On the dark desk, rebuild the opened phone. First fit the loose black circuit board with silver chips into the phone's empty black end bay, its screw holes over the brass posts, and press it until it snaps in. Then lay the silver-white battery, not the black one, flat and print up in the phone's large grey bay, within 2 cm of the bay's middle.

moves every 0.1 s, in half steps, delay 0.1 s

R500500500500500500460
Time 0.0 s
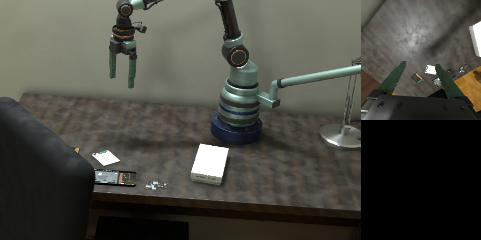C527 R470700686500600500570500429080

R505506491500510500460
R512516476500524500460
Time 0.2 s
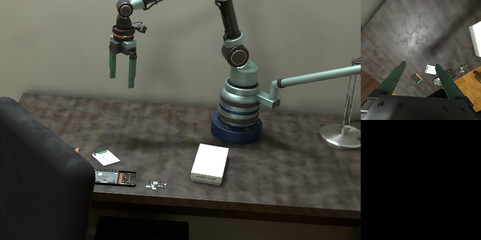C527 R470700686500600500570500428080

R521528457500542500460
R528538441500558500476
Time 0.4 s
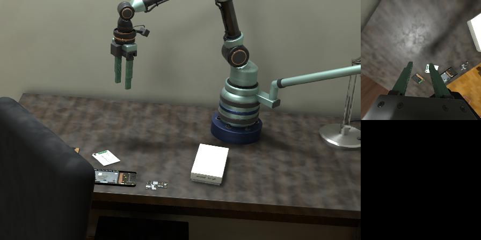C527 R472703683500600500562500421040

R534544430500570500500
R536544425500580500500
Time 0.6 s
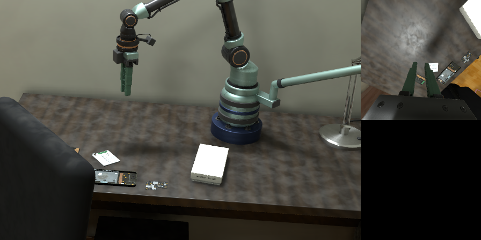C527 R475707677500600500542500409020

R538542424500584500500
R538542424500586500500
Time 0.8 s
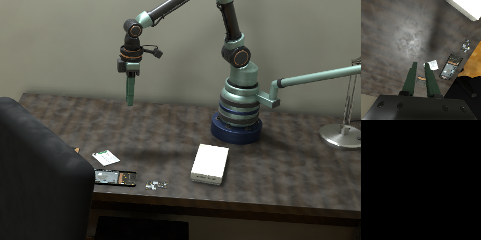C527 R479711669500600500515500401020

R536542425500586500500
R536544425500586500500
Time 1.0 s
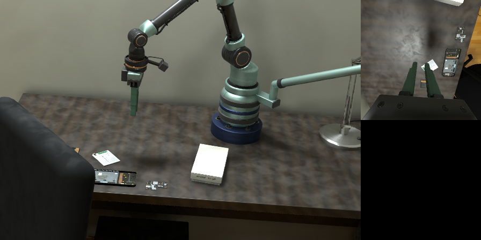C527 R483716661500600500484500401020

R536542425500586500500
R537544422500588500500
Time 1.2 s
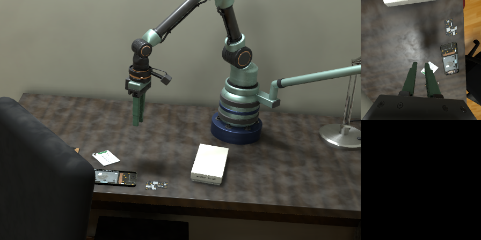C527 R487720653501600500455501410020

R536544423498586501500
R535546426499586503500
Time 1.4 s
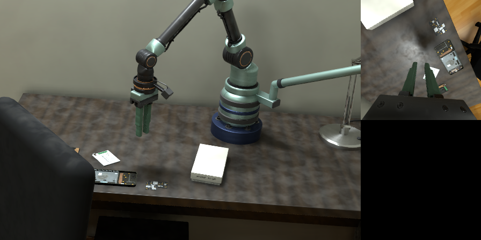C527 R491725645501600501430501429020

R535546427498582501500
R535550427500576500500
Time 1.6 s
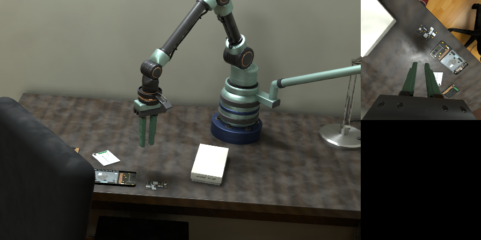C527 R495730638500600500412500452020

R533552433500564500500
R528554441498550501500
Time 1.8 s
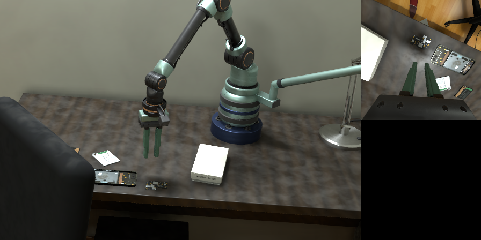C527 R499735630501600501403501477020

R521548455498536501500
R514542471498524501500
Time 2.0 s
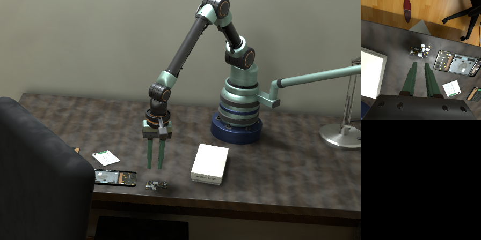C527 R502741624500600500400500493020

R507530484500512500500
R502518495
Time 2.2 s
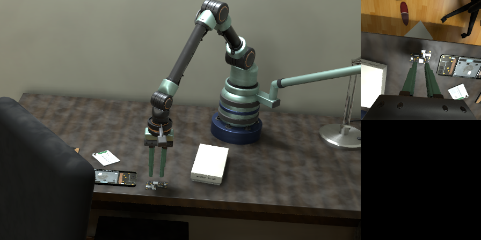C527 R503745622500600500400500500020

R499508498
hold
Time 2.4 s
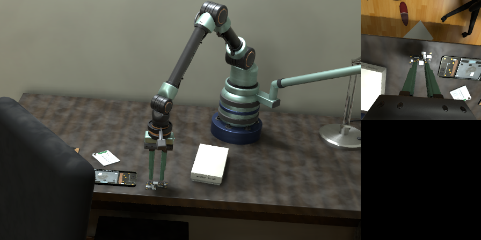C527 R503746622500600501400500501020

hold
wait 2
R500508500
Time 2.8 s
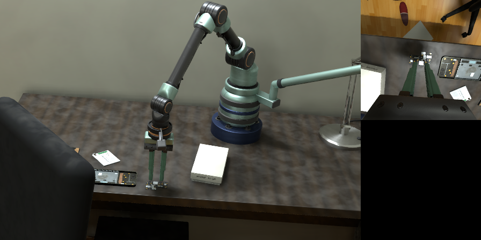C527 R503746621500600500400500501020

R498514501
R498514501498502501500
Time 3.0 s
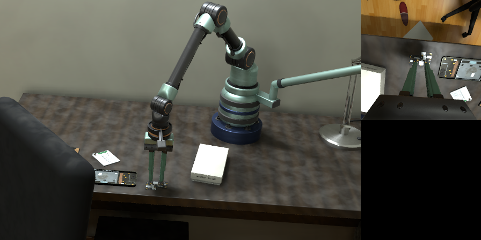C527 R503747622500600500400500501020

R500510500
R500508500500500500500
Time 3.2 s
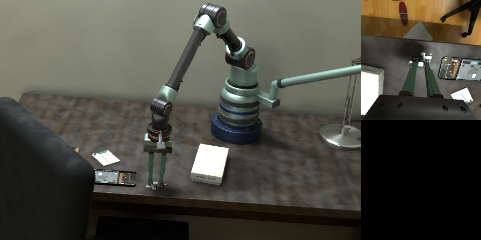C527 R503749622500600500400500501020

R500506500
R500504500
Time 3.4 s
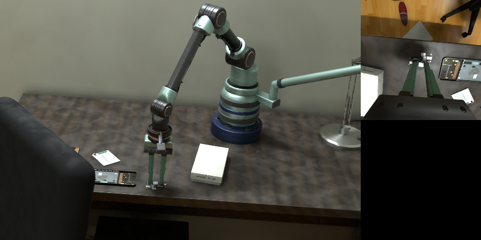C527 R503750622500600500400500501020

hold
R500502500
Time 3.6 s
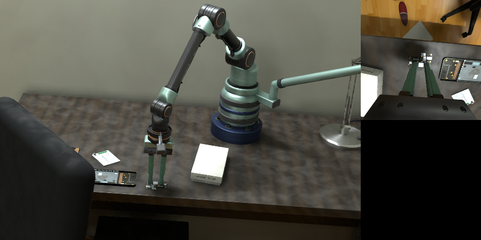C527 R503750622500600500400500501020

R500502500500500500480
hold
hold
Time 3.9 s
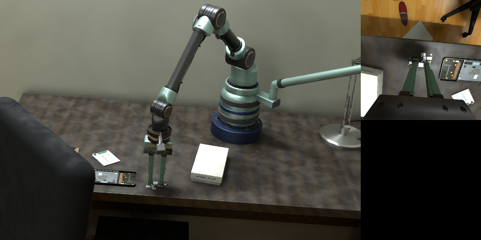C527 R503750622500600500400500501013

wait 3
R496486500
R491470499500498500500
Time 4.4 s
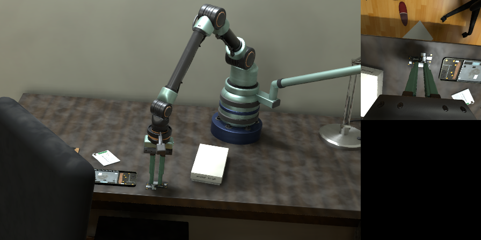C527 R503750622500600500400500501013

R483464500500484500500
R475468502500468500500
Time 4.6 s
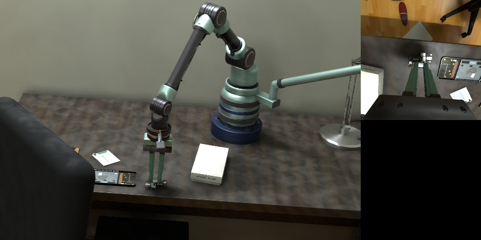C527 R502747621500600500400500501013

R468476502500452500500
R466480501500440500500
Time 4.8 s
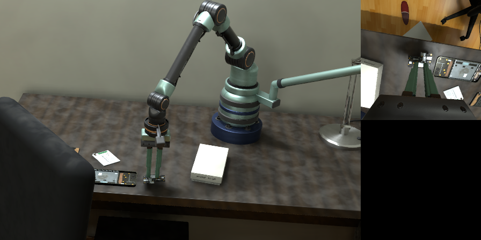C527 R499743622500600500401500490014

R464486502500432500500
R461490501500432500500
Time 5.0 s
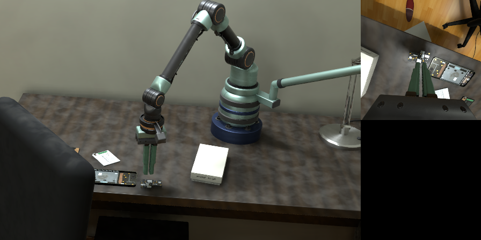C527 R496741622500600500405500469000

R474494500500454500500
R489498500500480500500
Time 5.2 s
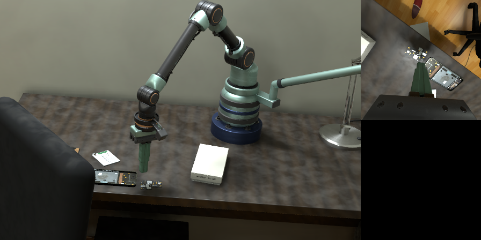C527 R492740622500600500415500447000

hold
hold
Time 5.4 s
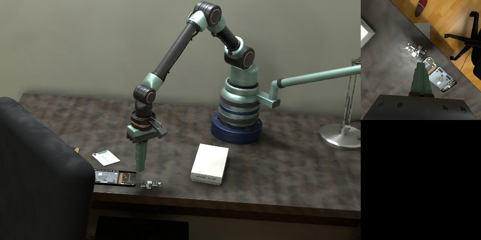C527 R491740622500600500420500440000

R502500499500502500520
R507506501500516500500
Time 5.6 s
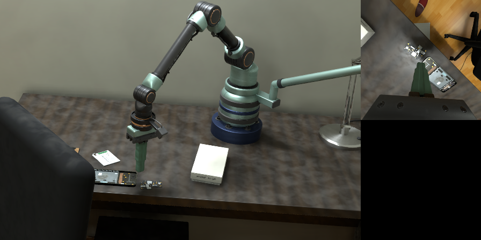C527 R490740622500600500420500440000

R513510501500532500500
R518512501500548500500
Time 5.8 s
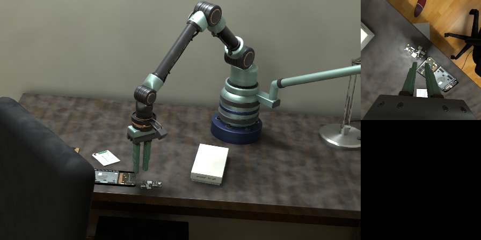C527 R491741622500600500416500446020

R519512499500558500500
R520514501500554500500
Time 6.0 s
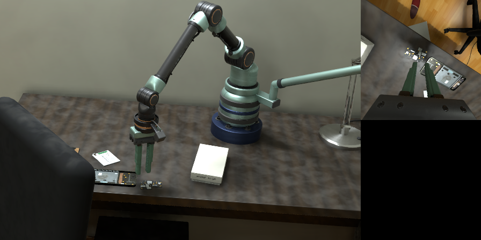C527 R493742622500600500407500462020

R520514501500542500500
R518514501500530500500
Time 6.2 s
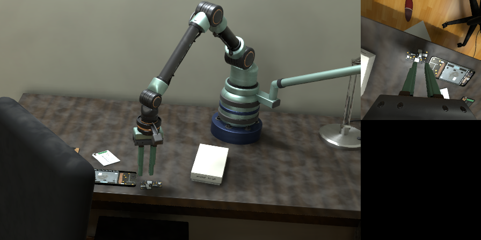C527 R495744622500600500402500480020

R515514500500520500500
R511514500
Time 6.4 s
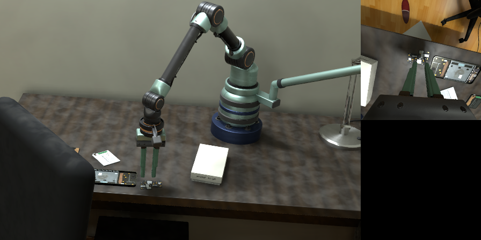C527 R497745622500600500401500490020

R506510500
R502506499
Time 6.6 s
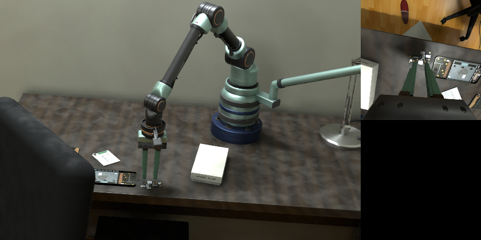C527 R498746622500600500400500492020

R500502500
hold
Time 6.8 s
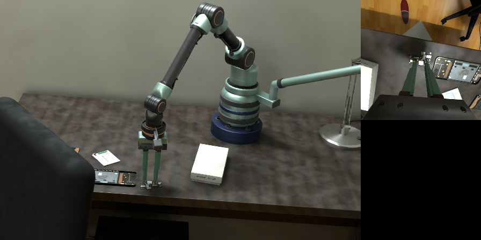C527 R498747622500600500400500492020

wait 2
R500506500
R499514498500498500500
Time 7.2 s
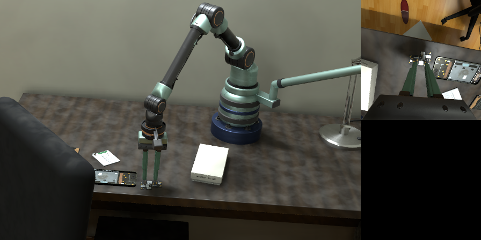C527 R498747622500600500400500492020

R499514498
R500510500
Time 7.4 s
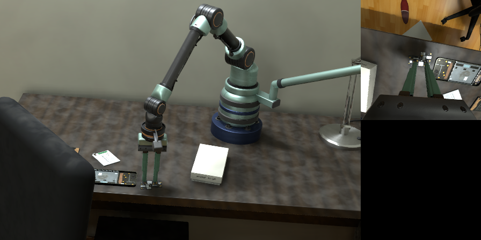C527 R498748622500600500400500491020

R500506500
R500506500
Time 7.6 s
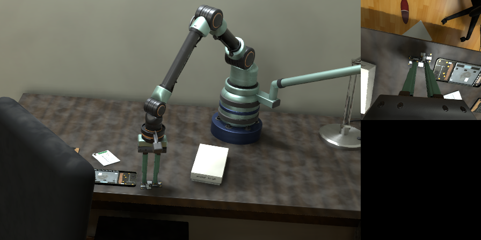C527 R498749622500600500400500491020

hold
R500502500
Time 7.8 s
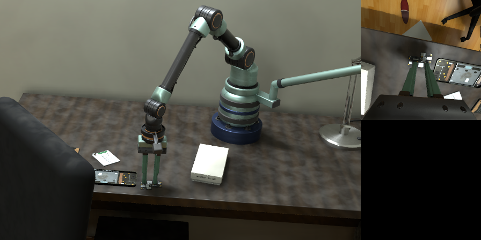C527 R498750622500600500400500491020

R500502500500500500489
hold
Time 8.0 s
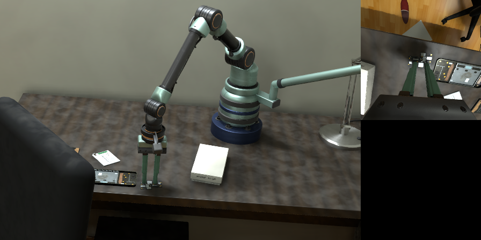C527 R498750622500600500400500491020

R500504500
hold
R500504500500500500495
R500502500500500500504
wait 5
R496488502
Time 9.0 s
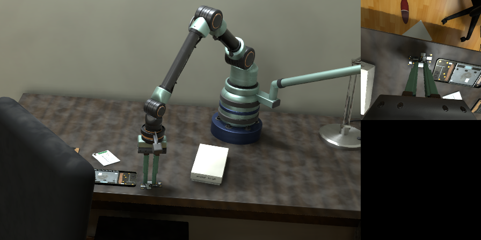C527 R498750622500600500400500491013

R492472501500498500500
R483464500500484500500
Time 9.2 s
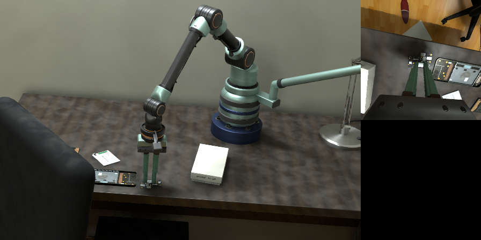C527 R498748622500600500400500491013

R477468501500468500500
R470474499500452500500
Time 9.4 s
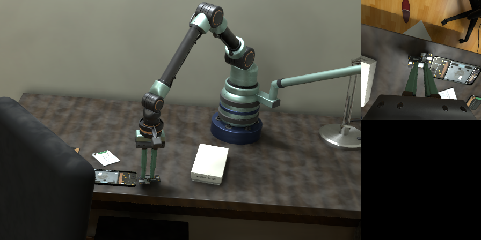C527 R496745622500600500401500486013

R468480500500438500500
R463486500500424500500
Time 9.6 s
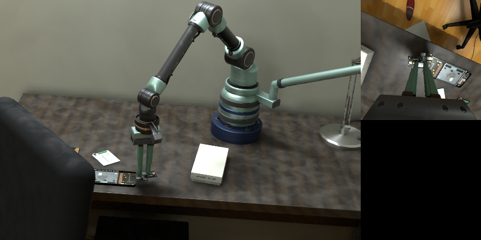C527 R492742622500600500406500465013

R461490501500416500500
R461494501500412500500
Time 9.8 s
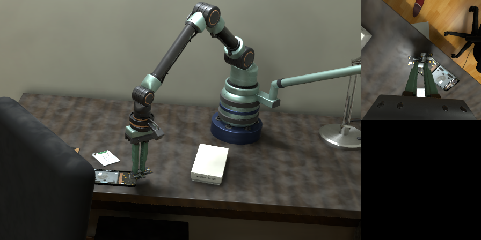C527 R489741622500600500420500440013

R460498501500412500500
R459502499500418500500
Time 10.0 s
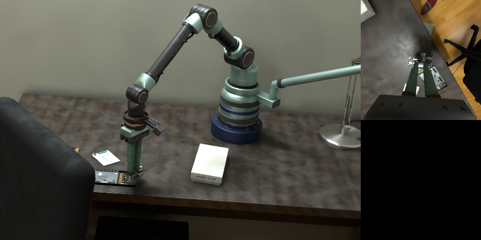C527 R485740622500600500443500418013

R461504501500428500500
R463508500499442503500
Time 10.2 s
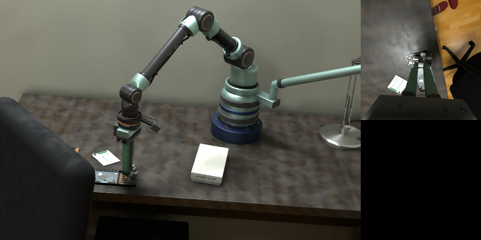C527 R481740622500600500462501408013

R466512501499456503500
R477512501500470500500
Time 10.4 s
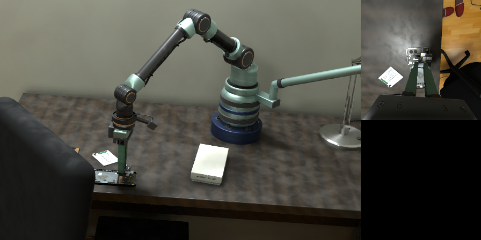C527 R477741622500600500487500401013

R489508500500482500500
R497504499500490500500
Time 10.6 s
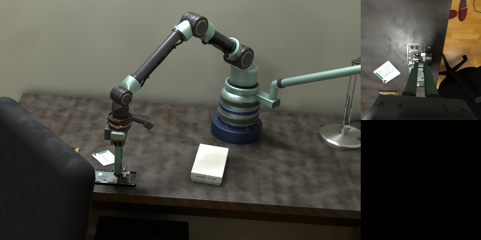C527 R474743622500600500496500400013

hold
R500500500
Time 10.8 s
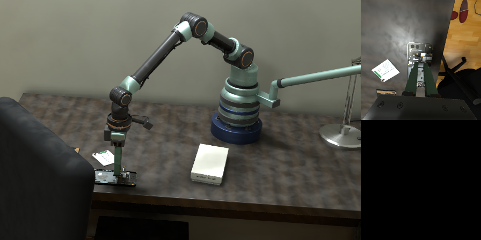C527 R474743622500600500499500400013

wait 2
R509506501
R519512503
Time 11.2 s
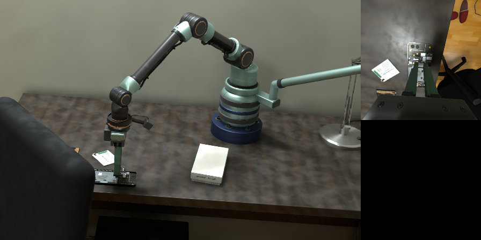C527 R474743622500600500499500400013

R520518502
R514522503
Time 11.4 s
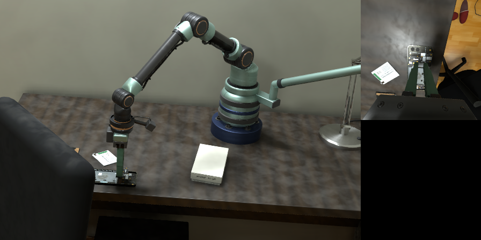C527 R477745622500600500499500400013

R507520501
R504514500
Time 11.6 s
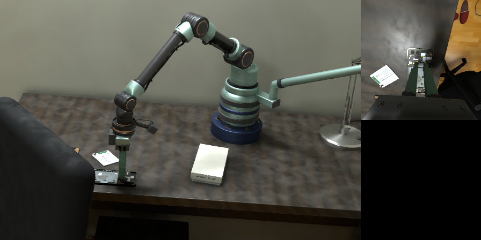C527 R478747623500600500499500400013

hold
hold
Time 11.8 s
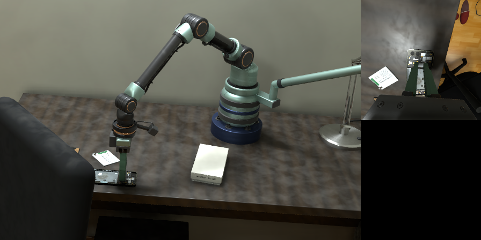C527 R478748622500600500499500400013

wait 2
R500502500
R500504500
